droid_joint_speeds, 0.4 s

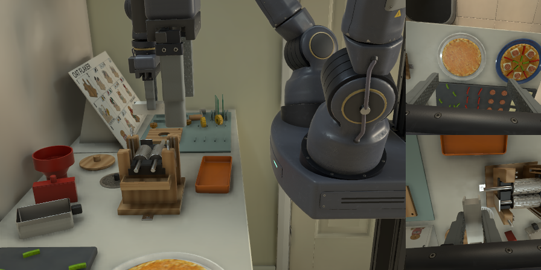R joints -17 37 10 93 -27 63 41, 463 -57 1036, -1 0 -100, -1 100 0, 25. L joints -4 -1 -30 89 -18 82 -25, 338 450 1180, 0 0 -100, 0 100 0, 110. Torso joints 577. Base. Camera 288 909 1304, 5 -94 -34, -100 -4 -4

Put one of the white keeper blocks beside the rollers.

[-0.45, 0.36, 0.03, -0.36, 0.04, 0.12, 0.40, 0.80, 0.00, 0.00, 0.00, 0.00, 0.00, 0.00, 0.00, 0.00, 0.000, 0.000, 0.000, 0.000]
